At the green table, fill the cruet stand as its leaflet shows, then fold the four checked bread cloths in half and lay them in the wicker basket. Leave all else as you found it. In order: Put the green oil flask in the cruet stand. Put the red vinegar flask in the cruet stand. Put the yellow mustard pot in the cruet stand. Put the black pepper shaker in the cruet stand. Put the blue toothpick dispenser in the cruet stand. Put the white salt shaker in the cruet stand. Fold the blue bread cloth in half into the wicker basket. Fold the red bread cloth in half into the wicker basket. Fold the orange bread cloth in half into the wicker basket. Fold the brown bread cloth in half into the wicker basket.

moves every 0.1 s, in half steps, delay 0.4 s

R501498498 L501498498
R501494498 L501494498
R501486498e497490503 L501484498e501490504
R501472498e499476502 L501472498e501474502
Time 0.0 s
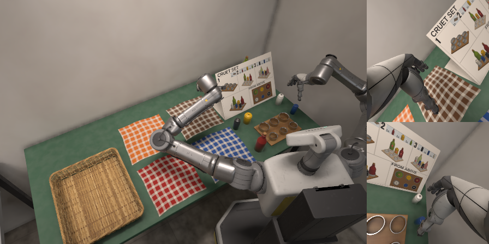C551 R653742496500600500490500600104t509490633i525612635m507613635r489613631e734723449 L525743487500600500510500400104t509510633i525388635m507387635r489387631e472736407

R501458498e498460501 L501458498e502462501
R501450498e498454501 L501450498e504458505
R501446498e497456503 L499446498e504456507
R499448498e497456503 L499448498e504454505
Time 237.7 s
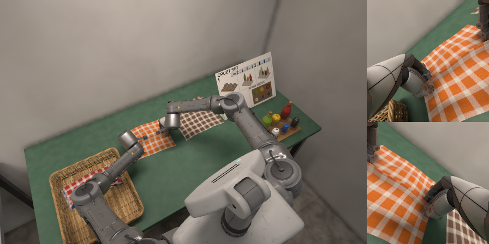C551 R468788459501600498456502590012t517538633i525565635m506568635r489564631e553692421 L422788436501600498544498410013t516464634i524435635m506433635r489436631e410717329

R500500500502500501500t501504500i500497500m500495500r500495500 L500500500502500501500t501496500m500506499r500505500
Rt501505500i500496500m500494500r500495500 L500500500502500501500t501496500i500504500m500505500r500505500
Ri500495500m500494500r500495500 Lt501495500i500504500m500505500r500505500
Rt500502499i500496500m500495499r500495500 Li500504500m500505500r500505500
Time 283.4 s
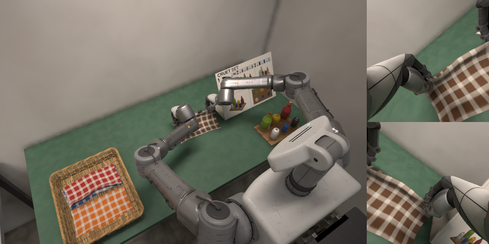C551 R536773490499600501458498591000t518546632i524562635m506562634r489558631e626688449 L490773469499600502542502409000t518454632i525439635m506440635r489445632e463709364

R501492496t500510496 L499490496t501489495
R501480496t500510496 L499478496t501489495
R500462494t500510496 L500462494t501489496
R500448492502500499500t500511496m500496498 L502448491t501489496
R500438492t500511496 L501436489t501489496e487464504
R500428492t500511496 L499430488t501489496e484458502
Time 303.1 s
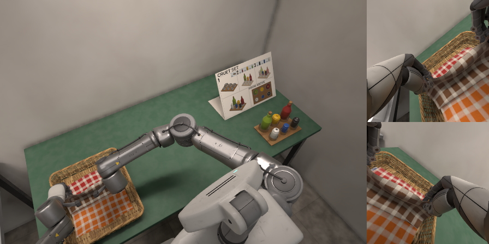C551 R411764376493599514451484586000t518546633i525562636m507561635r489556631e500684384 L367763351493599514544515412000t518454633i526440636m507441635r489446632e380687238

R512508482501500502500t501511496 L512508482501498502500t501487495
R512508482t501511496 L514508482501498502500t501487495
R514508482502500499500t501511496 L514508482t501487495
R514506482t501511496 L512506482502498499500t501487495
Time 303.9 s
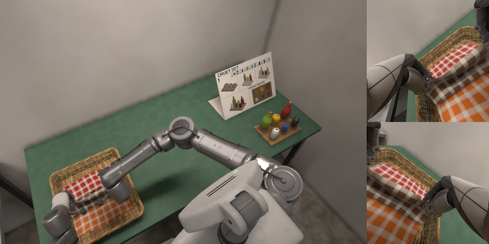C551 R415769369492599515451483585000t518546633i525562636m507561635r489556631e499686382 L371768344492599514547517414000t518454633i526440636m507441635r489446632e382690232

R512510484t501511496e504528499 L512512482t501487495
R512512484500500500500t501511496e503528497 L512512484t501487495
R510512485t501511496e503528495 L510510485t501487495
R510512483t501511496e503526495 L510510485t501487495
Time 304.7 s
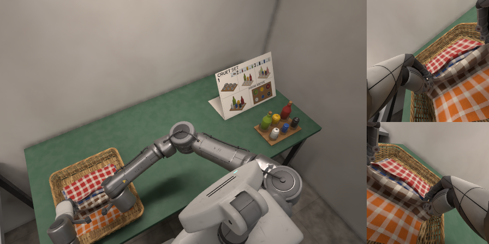C551 R418774362492599515451483585000t518546633i525562636m507561635r489556631e500694381 L375773337492599515549517415000t518454633i526440636m507441635r489446632e384692227

R504500499t501511496 Lt501487495
Rt501511496 Lt501487495
Rt501511496 Lt501487495
Rt501511496 Lt501487495
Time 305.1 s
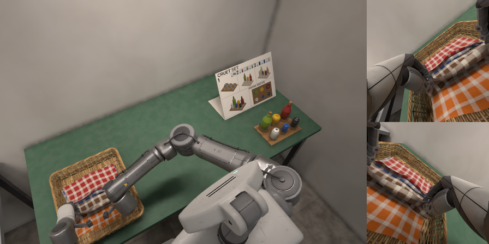C551 R420775360492599515451483585000t518546633i525562636m507561635r489556631e500697381 L376775335492599515549517414000t518454633i526440636m507441635r489446632e384692226

Rt501511496 Lt501487495
Rt501511496 Lt501487495
Rt501511496 L501496498t501487495
Rt501511496 Lt501487495
Rt501511496 Lt501487495
Rt501511496 Lt501487495
Rt501511496 Lt501487495
Rt501511496 Lt501487495
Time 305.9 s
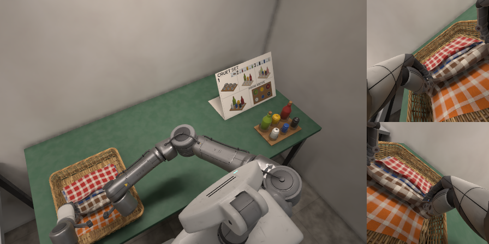C551 R420775360492599515451483585000t518546633i525562636m507561635r489556631e500697381 L376775335492599515549517414000t518454633i526440636m507441635r489446632e384692226

R505502496t501511496 L505502496t501487495
R506506492501500502500t501511496 L507506494501500502500t501487495
R507510490t501511496 L508510492t501487495
R507510490502500501500t501511496 L508512492502498501500t501487495
R507512490502498501500t501511496e500516494 L508514492t501487495
R507512490502498501500t501511496e505528495 L508514492502500501500t501487495
R506512492502500501500t501511496e507532494 L508512492503500503500t501487495
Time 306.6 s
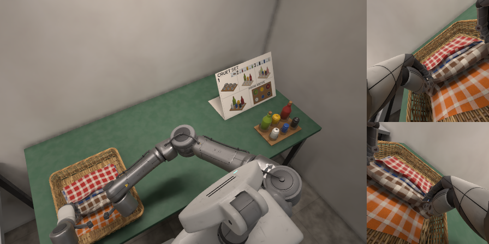C551 R420777359491598515451482585000t518546633i525562636m507561635r489556631e500698381 L376776334491598515549517414000t518454633i526440636m507441635r489446632e385693226

R507512494502500501500t501511496e504526493 L508510492t501487495
R505510495t501511496e503516495 L507508494502500501500t501487495
R505506495502500501500t501511496 L505506496t501487495
R503502497t501511496 L503504497t501487495
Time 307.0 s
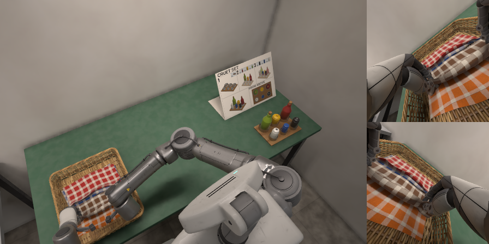C551 R421780357490598517451481585000t518546633i525562636m507561635r489556631e501703380 L377780333490598516549519415000t518454633i526440636m507441635r489446632e386696224

Rt501511496 Lt501487495
Rt501511496 Lt501487495
Rt501511496 Lt501487495
Rt501511496 Lt501488495
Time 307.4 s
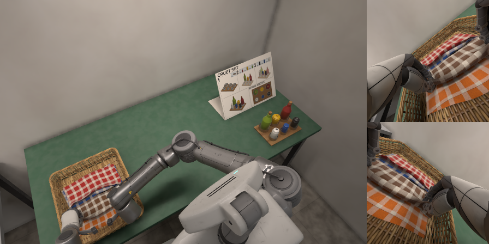C551 R421782357490598518451479584000t518546633i525562636m507561635r489556631e501705379 L378782332489598518549521415000t518454633i526440636m507441635r489446632e387698223

R504498499496500499500t500507497i499492497m500497498r500501500 L503498497498500499500t500492497i498508497m499503499r500498500
R505498496493500498500t499499500i499496499m500499500r500504500 L503498495495500497500t500499500i499504499m500500499r500496500
R507498494493500498500t498490502i500503500m500504500r500509500 L505496495493500496500t498508501i499497499m500495500r500492500
R507498494493500498500t499492502i500501500m500502500r500506500 L505496495493500496500t499506501i500499499m500498500r500494500
R505498495493500496500t498489501i500505500m500505500r500507500 L505498495493500496500t498510502i500495500m500495501r500493500
R505500495493500496500t499492500i500506500m500506500r500506500 L505498495493500496500t499508501i500493501m500494501r500492500
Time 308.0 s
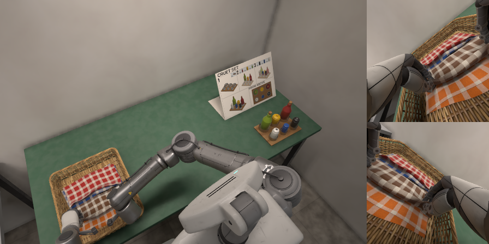C551 R422782356490598517451481585000t518546632i525562635m507561635r489557631e502705380 L378782331490598517549519415000t518454633i525440636m506441635r489445632e386697223

R508498492493500496500 L506496492493502496500t499507500i500493500m500493500r500492500
R511498488490500494500 L509496489493500496500r500495500
R511498487490500494500 L511496487490500494500i500498500
R509498487490500494500r500501500 L511498487488500495500
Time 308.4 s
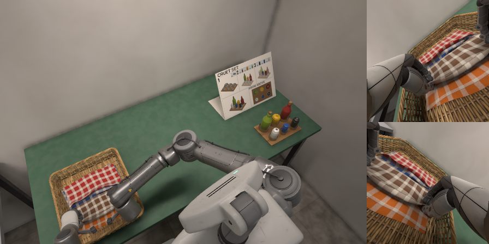C551 R422782355493599512450486586012t516536634i525564635m507565635r489565631e502705380 L379782330493599512550513414009t516462635i525437635m506437635r489437631e385694225

R509498487490500494500 L509498487490500494500
R511498487488500495500 L511498487490500494500
R510496485488500495500 L510496485490500494500
R508496485490500494500 L508496485490500494500
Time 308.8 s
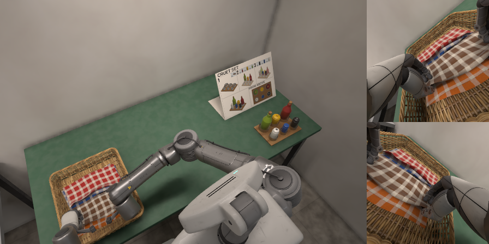C551 R424782353496600506450493586021t516532634i525569635m507569635r489569631e503705381 L380782328497600506550507414020t516467634i525431635m506431635r489430631e384691225

R509488487495500495500 L509488487493500496500
R509480489 L509478489
R507472490 L509472489
R508470492t500498500i500502500m500502500r500502500 L508470492t500502500i500499500m500499500r500498500
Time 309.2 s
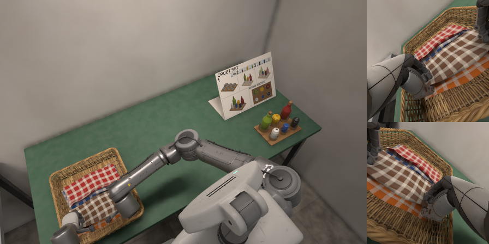C551 R426782349501600497450503586021t515532634i525569635m507569635r488570631e504706382 L382782324501600498550498413020t516467634i525431635m506431635r489430631e383687227

R504460499501500502500t499495500i500506500m500506500r500506500e499488504 L504460499501500502500t499505500i500495500m500495500r500495500
R498450507502500501500t499494500i500506500r500506500 L498448507502500501500t499507500i500494500m500494500r500494500
R495444512504500501500 L495442512505500503500t499505500i500495500m500495500r500495500
R496442514505500503500t500499500i500501500m500501500r500501500 L495442512t500501500i500499500m500499500r500499500
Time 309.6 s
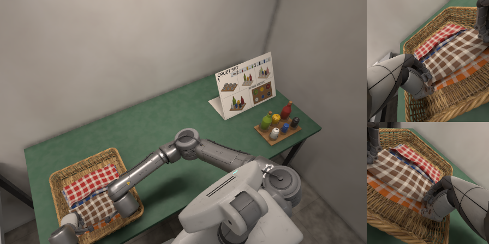C551 R427778347502600495450505586021t515532634i525569635m507569635r488570631e503703383 L384778322503600496550495414020t516467634i525431635m506431635r489430631e384681226

R494448516t500497500i500503500m500503500r500503500 L494448514502500501500t500502500i500498500m500498500r500498500
R491452519503500503500t499494500i500506500m500506500r500506500 L491452519502500501500t499505500i500495500m500495500r500495500
R489456522t499492500i500508500m500508500r500508500 L489456522503500503500t499509500i500491500m500491500r500491500
R491458521502500501500e499482504 L490456524505500503500t499507500
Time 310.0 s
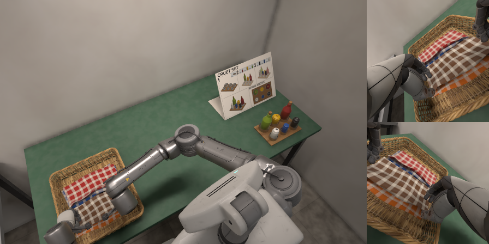C551 R426768349501600497450503587033t515526634i525575635m507575635r488576631e503697385 L383767324501600498550498413032t515474634i525425635m507425635r489424631e384673225

R489458522504500501500 L489456522
R489458522505500503500 L491456521502500501500
R491456521 L491456521503500503500
R492458523502500501500 L491460521503500503500
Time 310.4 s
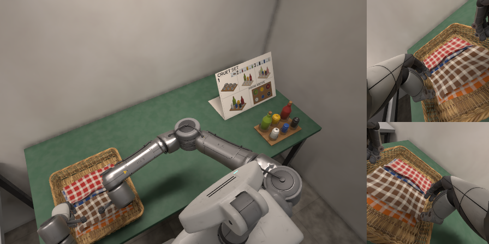C551 R424759353500600499450501587043t514521634i525580635m507581635r488581631e503692386 L380759327500600499550499413041t514478634i525421636m507420635r489420632e384670225

R496472516502500501500 L494472514502500501500
hold
hold
hold
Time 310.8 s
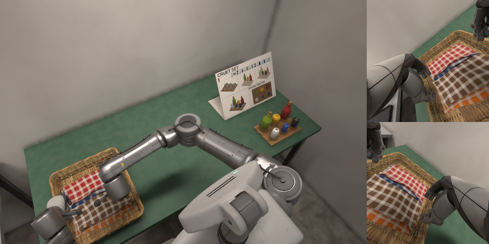C551 R421749358498600502450498587049t513518634i525583635m507584635r488584631e504686388 L377749333499600502550503413049t513482634i525416635m507416635r489416631e384666227

hold
R504494499t500499500i500501500m500501500r500501500 L504494499t500501500
R504490501 L502490499i500499500m500499500r500499500
R505484503t499495500i500505500m500505500r500505500 L499484498t499505500i500496500m500496500r500496500
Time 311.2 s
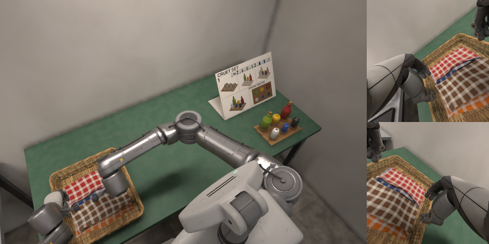C551 R420747359498600503450497587049t513518634i525583635m507584635r488584631e504685388 L376747334498600503550503413049t513482634i525416635m507416635r489416631e384666227

R505480503t500498500i500501500m500501500r500501500 L498480499t500501500i500499500m500499500r500499500
R505478503t499496500i500504500m500504500r500504500 L498476499501500502500t499504500i500496500m500496500r500496500
R505476505502500499500t500499500i500501500m500501500r500501500 L498474499t500501500i500499500m500499500r500499500
R505474505t499496500i500505500m500505500r500505500 L498474501t499505500i500495500m500495500r500495500
R505474505t500499500i500501500m500501500r500501500 L498474501502500499500t500501500i500499500m500499500r500499500
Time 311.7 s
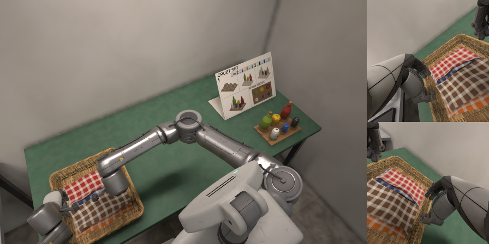C551 R421745360498600503450497587054t513516634i525586635m507586635r488587631e504683389 L376745334499600503550503413054t513484634i525414636m507414635r489413631e384664227

R505474503501500502500t499496500i500504500m500504500r500504500 L498474499t499504500i500496500m500496500r500496500
R505474503t500499500i500501500m500501500r500501500e500494500 L498474499t500501500i500499500m500499500r500499500
R505474505t499495500i500504500m500504500r500504500e503496503 L498474501501500502500t499504500i500495500m500496500r500496500
R506476507t500499500i500501500m500501500r500501500 L498474501t500501500i500499500m500499500r500499500
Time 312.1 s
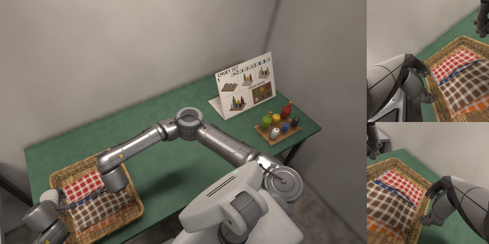C551 R421740361498600503450496587060t512513634i525589635m507589635r488590631e505680390 L375740334498600503550504413060t512487634i525411636m507411635r489410632e385661226

R505476505502500499500t499496500i500504500m500504500r500504500 L498474499t499504500i500496500m500496500r500496500
R505476503t500499500i500501500m500501500r500501500 L498478499t500502500i500499500m500498500r500498500
R504480501t499495500i500505500m500505500r500505500 L498480499t499505500i500495500m500495500r500495500
R504484501t500498500i500501500m500501500r500501500e498480499 L499484498t500502500i500498500m500498500r500498500
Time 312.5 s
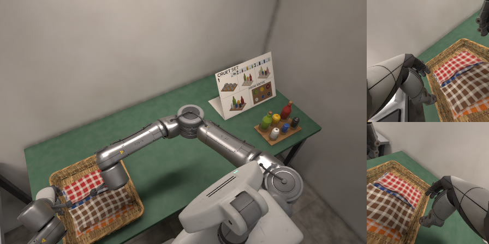C551 R422735362497600504450496587066t512510634i525592635m507592635r488593631e506678391 L374735334498600504550505414066t512490634i525408636m507408635r488407632e386658225

R504488501t499496500i500505500m500504500r500504500 L500486500t499505500i500495500m500496500r500496500
R502490501t499494500i500506500m500506500r500506500 L502490499t499507500i500494500m500494500r500494500
R502494501t499491500i500510500m500510500r500510500 L502492499t498509500i500491500m500490500r500490500
Rt498489500i500511500m500511500r500511500 Lt498510500i500490500m500489500r500489500
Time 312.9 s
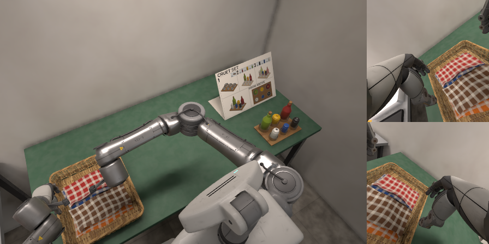C551 R422731363498600504450495586073t511506634i525596636m507596635r488596631e506674391 L373731334497600504550505414073t511494634i525404636m507404635r488404632e387656224

Rt498489499i499508500m500511500r501509500 Lt499510499i500491500m500489500r500490500
R504498499t499493499i499505500r501507500 Li500494499
Ri500503499r500504500
B499500500
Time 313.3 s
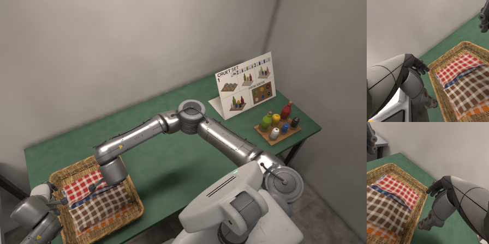C551 R422729363498600505450495586085t510500634i525602636m507602635r488603632e506673391 L372729334498600504550505414086t510500634i525398636m507398635r488397632e387655224

B491500500
Ri500503499 B477500500
L506496492502500501500 B462500499
B450500499
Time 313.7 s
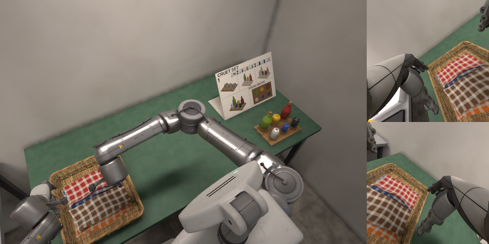C551 R422729363498600504450495586104t509490633i525610636m507612635r489613632e506673391 L372729334497600504550505414104t509510633i525392636m507387635r488387632e388655224

B443500500
B444500500
B450500500
B462500499
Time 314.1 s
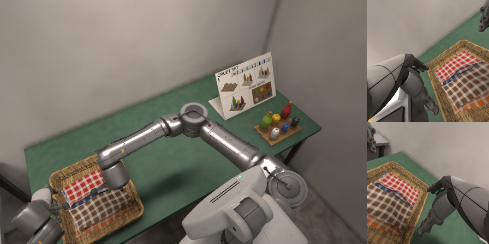C551 R426730357498600504450496587104t509490633i525610636m507613635r488613632e510673384 L376730328498600504550505413104t509510633i525392636m507387635r488387632e392654216

B477500500
hold
L500500506
hold
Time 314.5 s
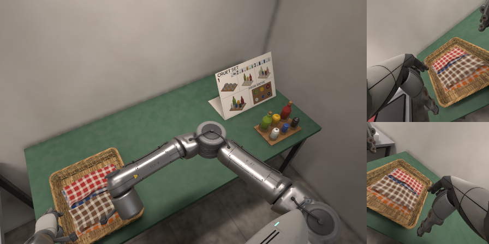C551 R438729335498600505450494586104t509490633i525610636m507613635r488613632e522673364 L389729306497600505550506414104t509510633i525392636m507387635r488387632e403655197

hold
hold
hold
hold
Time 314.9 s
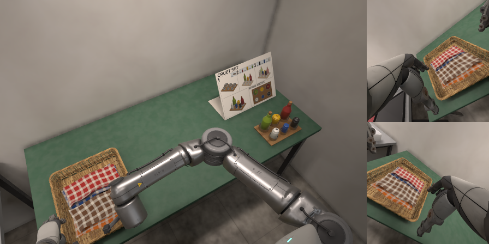C551 R440730331498600504450495587104t509490633i525610636m507613635r488613632e525673359 L391730303497600505550505414104t509510633i525392636m507387635r488387632e406656192

hold
hold
hold
hold
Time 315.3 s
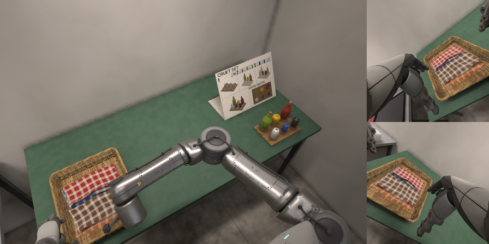C551 R441729330498600505450495587104t509490633i525610636m507613635r488613632e525673359 L391729302497600505550506414104t509510633i525392636m507387635r488387632e406655192

hold
hold
hold
hold
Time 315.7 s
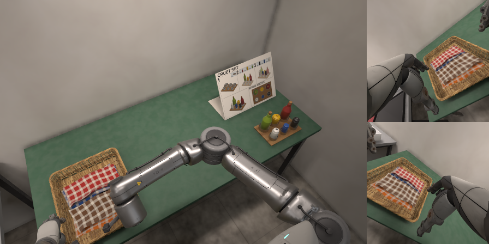C551 R441730331498600504450495587104t509490633i525610636m507613635r488613632e525673359 L391730302497600505550505414104t509510633i525392636m507387635r488387632e406655192

hold
hold
hold
hold
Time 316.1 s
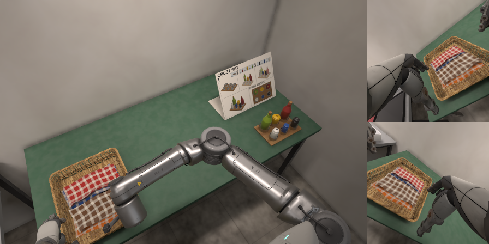C551 R441729331498600504450495587104t509490633i525610636m507613635r488613632e525673359 L391730302497600505550506414104t509510633i525392636m507387635r488387632e406655192

hold
hold
hold
hold
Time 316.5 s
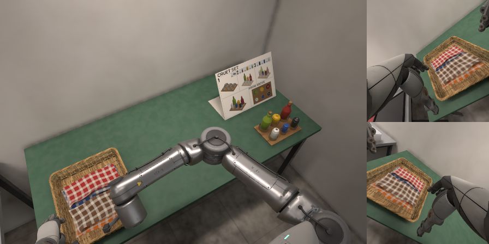C551 R441729331498600504450495587104t509490633i525610636m507613635r488613632e525673359 L391729302497600505550506414104t509510633i525392636m507387635r488387632e406655192

hold
hold
hold
hold
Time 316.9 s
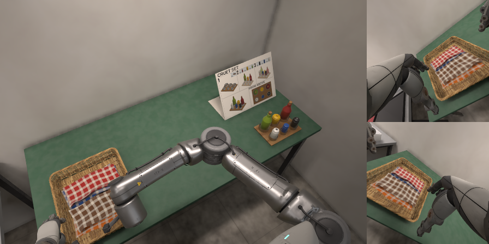C551 R441729331498600504450495587104t509490633i525610636m507613635r488613632e525673359 L391730302497600505550506414104t509510633i525392636m507387635r488387632e406655192

done
